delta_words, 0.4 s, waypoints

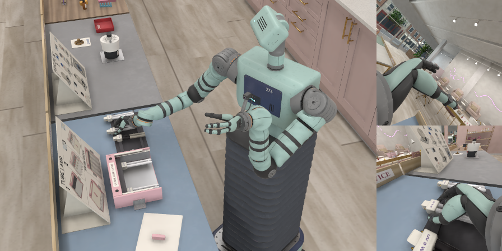R -386 1489 1800, -71 67 -22, -28 2 96, 22, tips 13 15 104, 13 63 105, 5 37 62. L 45 947 1182, -99 -12 5, 1 24 97, 81, tips 13 10 103, 18 -89 104, 3 -89 105. Base. Camera 1514, -1 63 78, 100 2 0

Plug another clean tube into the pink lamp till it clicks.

R right 0 close 21t501515497i501486497m500500497 L right 0 tipaway 0 B500500500
